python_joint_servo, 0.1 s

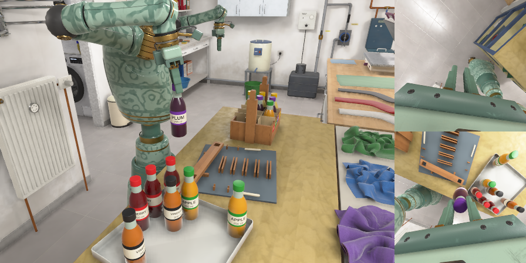R joints 73 140 -61 125 -97 101 -53, 155 -535 1212, 17 2 -99, 20 -98 1, 28. L joints 89 78 -72 94 137 -130 64, 414 493 1160, 0 0 -100, 3 -100 0, 16. Torso joints 419. Base. Camera 166 -1339 1440, 5 91 -42, 100 -6 -2
right.servo_j([1.272, 2.436, -1.059, 2.184, -1.688, 1.764, -0.917])
right.gripper.move(0.028)
left.servo_j([1.561, 1.361, -1.261, 1.636, 2.392, -2.271, 1.121])
left.gripper.move(0.016)
torso.move(0.419)
base.move(0.000, 0.000, 0.000)

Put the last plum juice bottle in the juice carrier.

right.servo_j([1.260, 2.326, -0.970, 2.297, -1.681, 1.759, -0.769])
right.gripper.move(0.000)
left.servo_j([1.558, 1.361, -1.261, 1.635, 2.389, -2.267, 1.118])
